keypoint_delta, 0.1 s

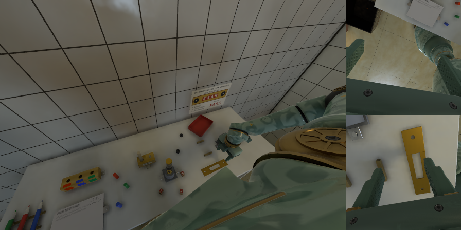R 282 611 298, 0 100 1, 38 1 -92, 60. L -550 37 -57, 0 100 0, 85 0 52, 110. Base. Head -31 45. Camera 1487, 0 71 70, 100 0 0

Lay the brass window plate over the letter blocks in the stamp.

R472533471499501500500501501 L500500500 B500500500
